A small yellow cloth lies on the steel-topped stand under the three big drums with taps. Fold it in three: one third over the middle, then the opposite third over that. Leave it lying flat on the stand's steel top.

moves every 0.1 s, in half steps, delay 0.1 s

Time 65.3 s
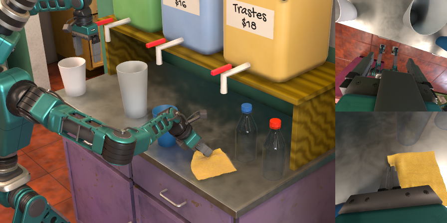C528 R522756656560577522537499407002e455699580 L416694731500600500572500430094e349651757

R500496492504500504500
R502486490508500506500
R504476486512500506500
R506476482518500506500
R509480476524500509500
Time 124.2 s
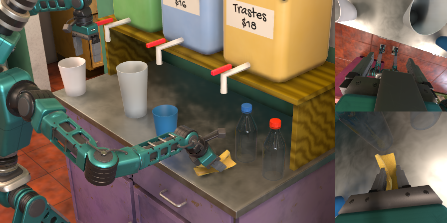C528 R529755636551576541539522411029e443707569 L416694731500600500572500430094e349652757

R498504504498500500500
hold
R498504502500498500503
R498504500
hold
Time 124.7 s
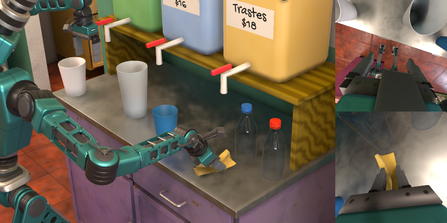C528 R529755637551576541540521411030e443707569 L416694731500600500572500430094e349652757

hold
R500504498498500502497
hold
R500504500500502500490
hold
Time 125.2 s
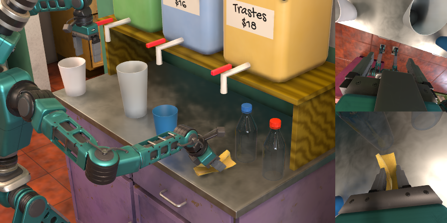C528 R529755637551576540539521410025e443707569 L416694731500600500572500430094e349652757

R498502500500500500510
hold
R500502500
hold
hold
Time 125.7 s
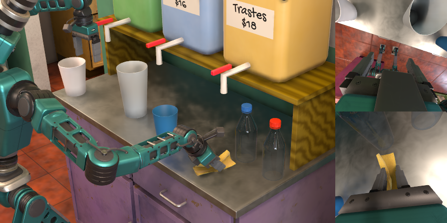C528 R529755637552576540539521410031e443707569 L416694731500600500572500430094e349652757

hold
hold
R500500498496500500500
R502496498492500498504
R502492498490500496500
R500486500488500494508
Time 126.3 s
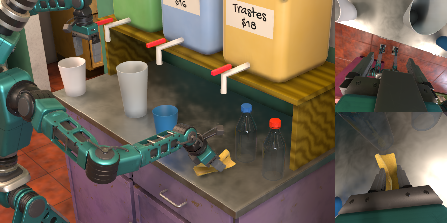C528 R529755637552577537540517410035e444706569 L416694731500600500572500430094e349652757

R500484502488500494500
R500484502488500494500
R500486502490500496500
R498492502492500498500
R500496502
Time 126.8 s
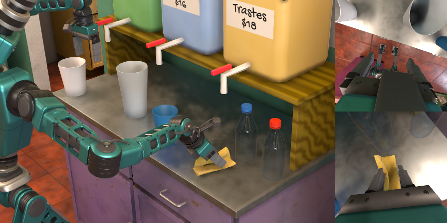C528 R529751637556577529540505409040e445701569 L416694731500600500572500430094e349652757

R500500500498500500503
hold
hold
hold
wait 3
R496502498498512502506
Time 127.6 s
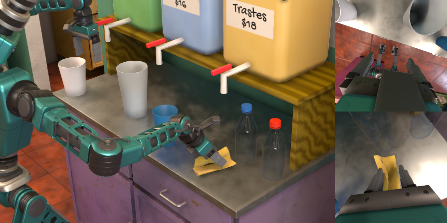C528 R529751637556578528540503408043e446700570 L416694731500600500572500430094e349652757

R494502492494524506520
R492502488490534510500e516502518
R490506484488544512526e515538530
R484506488490550514500
R480506492492552516519
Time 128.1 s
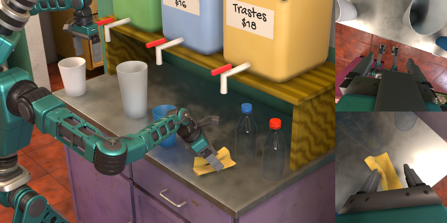C528 R526752634555584504511498401072e449702574 L416694731500600500572500430094e349651757

R476504495494550518500
R474504497498550520508
R476502501500550518500
R476502505504550518500
R476502507508552518500
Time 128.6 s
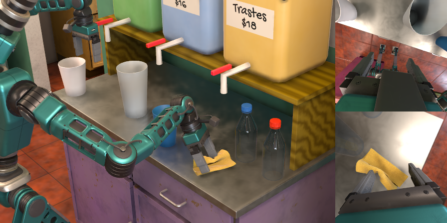C528 R519752634532592478459493409093e455715590 L416694731500600500572500430094e349651757

R478500511512552518500
R480498514514552514500e511504532
R480500516514552512500e514486516
R482500518516550510500e512476502
R488500518518550506500e508474492
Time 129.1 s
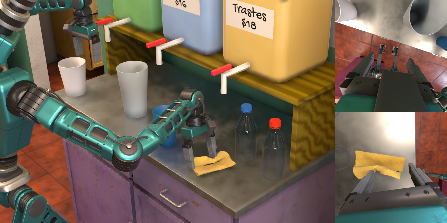C528 R514752637510597480423494436093e458716597 L416694731500600500572500430094e349652757

R490500518518550502500e502486492
R492502520518548500493e500498496
R502500520516536500500e500500502
R516500518512518500483
R526500517508500498500
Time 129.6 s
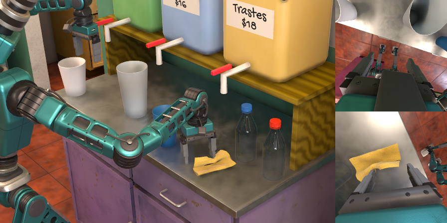C528 R513752643502600493404500471081e459713597 L416693731500600500572500430094e349651757

R532500513504488498494
R530500509504482498500
R520500504504482498500
R512500502
R504500500500496500500
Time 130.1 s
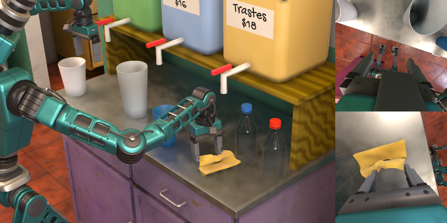C528 R520752645504600498408503460071e460712602 L416694731500600500572500430094e349651757

R500500500
hold
hold
hold
R502492496502498498497
R504484488504496498500
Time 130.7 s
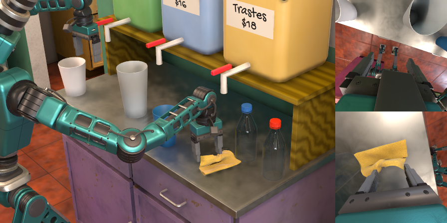C528 R520752645504600498409503459071e461712602 L416694731500600500572500430094e349651757

R513484472506494498500
R521490458504492500497
R523506453502492504500
R521520456500492506500
R515530470498496504500
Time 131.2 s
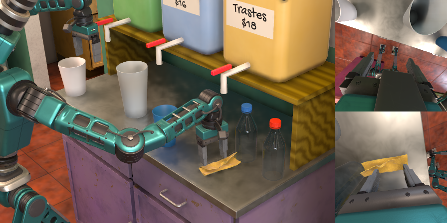C528 R524751636503600502412503454065e460709598 L416694731500600500572500430094e349651757

R508534486498498504500
R502528496
R500520498498500502500
R494512498
R490504496500502500500
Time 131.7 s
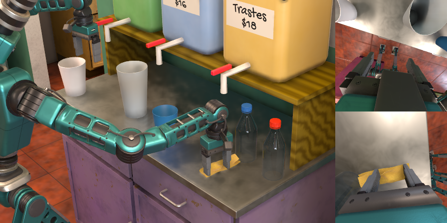C528 R526758632500600500412500452065e461710599 L416694731500600500572500430094e349651757

R480504492500504500500
R472504487500504500500
R476504487
R484500492498502500500
R492486500
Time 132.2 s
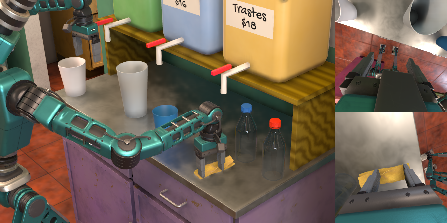C528 R520758630500600500411500455065e458710592 L416694731500600500572500430094e349651757

R498470504500502500503
R502456516500500496500
R501454530496500492504
R493466546492500490500
R487478560490500488500
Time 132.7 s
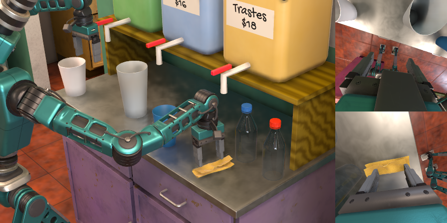C528 R520748635505600498411503455069e459708593 L416694731500600500572500430094e349651757

R482490570488500490500
R480496572488502494503
R483500560490502496500
R487500542494500496500
R494500520
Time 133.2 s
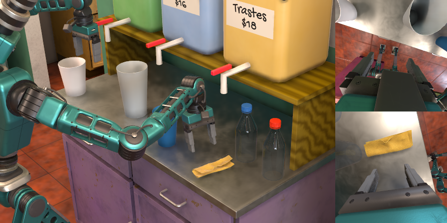C528 R515746653512598487411505455072e462712606 L416694731500600500572500430094e349651757

R498500506498500500500
hold
hold
R506506484506498502500
R513512470510498504500
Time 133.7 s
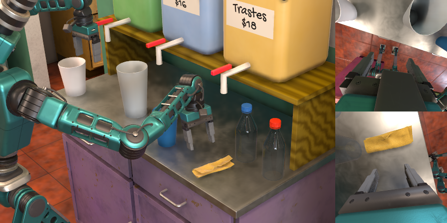C528 R515747653512599488411505455072e462712606 L416694732500600500572500430094e349651757

R519518460512496508500
R521520458514496510500
R521518460514496510500
R519518466510496508500
R513520476506498508500
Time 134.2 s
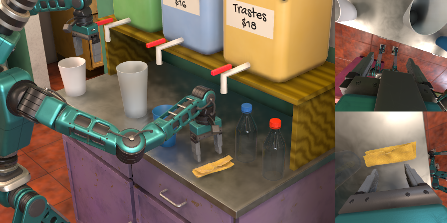C528 R520751643504600499412503452072e460711600 L416694731500600500572500430094e349651757

R508524486500498508500
R504522494
R502518498
R500516498
R500514500
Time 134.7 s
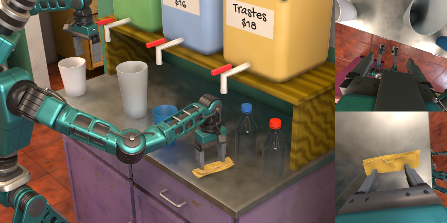C528 R522757640500600500413500451072e460712601 L416694731500600500572500430094e349651757

R500510500
R498510500
R498502500
R498498500
R498486500
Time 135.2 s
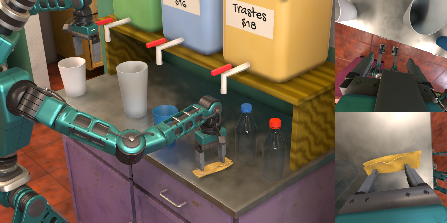C528 R522757640500600500413500451072e460712601 L416694731500600500572500430094e349651757

R498474500500500500513
R500476500
R500486500502500498522
R500494500
R500496502
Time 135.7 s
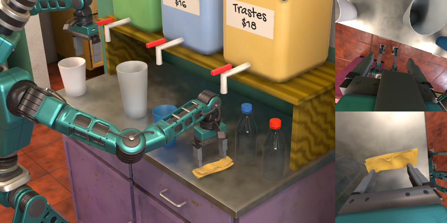C528 R522753640501600501413501451094e460711600 L416694731500600500572500430094e349651757

R500498502
hold
hold
hold
R500510500500498500500
R502518498500496502500
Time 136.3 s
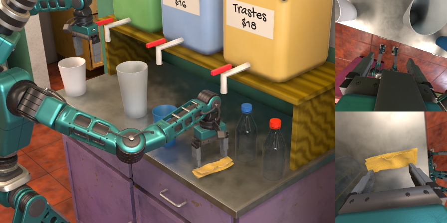C528 R522753640501600501413501451094e460711600 L416694731500600500572500430094e349651757

R502520498
R502518500
R500516500498500500500
R500514500
hold
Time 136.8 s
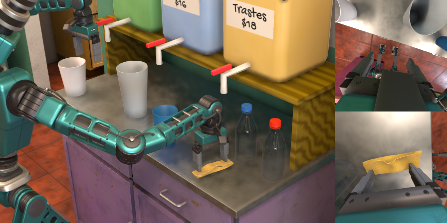C528 R522758640500600500414500450094e460712601 L416694731500600500572500430094e349651757

hold
R500498498
R500490498500500500495
R500480500
R500474500500500500490
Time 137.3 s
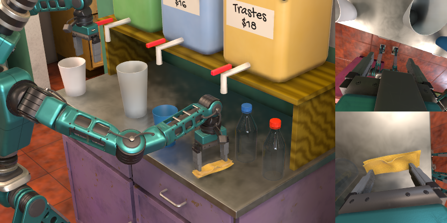C528 R522756640500600500414500450090e460712600 L416694731500600500572500430094e349651757

R500482500500500500485
R500492500500502500474
hold
R500498502500502498476
hold
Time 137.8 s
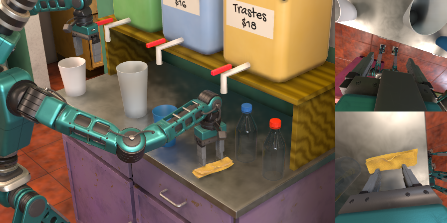C528 R522753640501600500413501451049e461711600 L416694731500600500572500430094e349651757

R500500500502502500478
hold
R500502500500500500492
R500510500
R500516500498500502500
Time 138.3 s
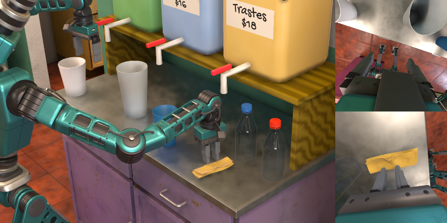C528 R522753640501600501413501452026e461711600 L416694731500600500572500430094e349651757

R500520500
R500520500
R500518498
R500512498
R500510500
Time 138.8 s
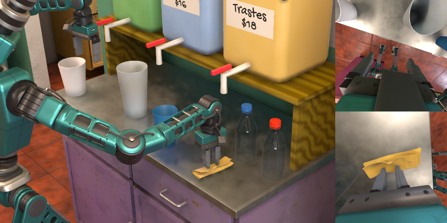C528 R522758640500600500412500452026e460712601 L416694731500600500572500430094e349651757

R500504500
R500492500
R498480500502500498500
R498470498
R498472498502500498500
